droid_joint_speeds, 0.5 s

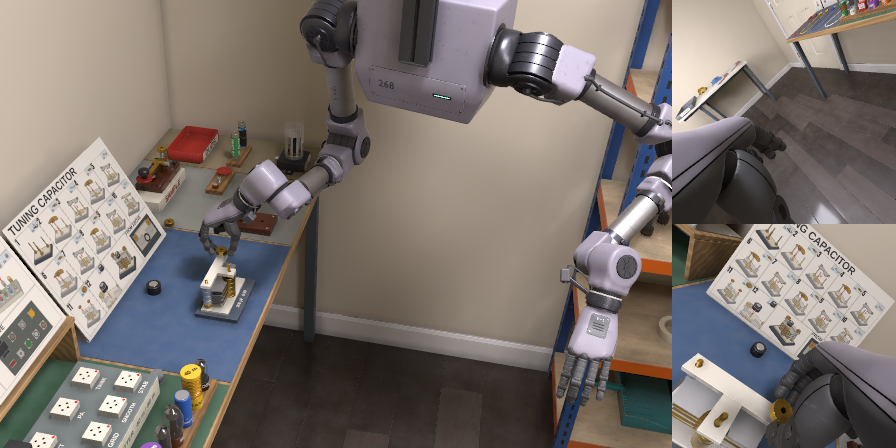R joints -22 -3 117 -38 -87 75, 284 -360 106, -1 0 -100, 22 -98 0, 26, tips 15 27 124, 22 67 125, 5 68 125, -12 43 56, -28 40 51. L joints -46 62 117 12 -31 51, 329 450 127, 0 0 -100, -100 0 0, 96, tips 15 12 123, 26 -105 124, 5 -106 125, -16 -106 122, -40 -102 103. Torso joints 555. Base. Camera 1492 469 1158, -76 -34 -56, -43 90 4

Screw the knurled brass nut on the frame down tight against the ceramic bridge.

[-0.56, 0.92, 0.30, 1.25, 1.04, -1.31, 0.69, 0.000, -0.003, 0.000, 0.000, 0.004, -0.001, 0.000, 0.000, 0.000, 0.000, -0.006, 0.018, 0.000, -0.004, 0.016, 0.01, 0.00, 0.00, 0.01, 0.00, -0.01, 0.00, 0.000, 0.000, 0.000, 0.000, 0.000, 0.000, 0.000, 0.000, 0.000, 0.000, 0.000, 0.000, 0.000, 0.000, 0.000, 0.000, 0.000, 0.000, 0.000]
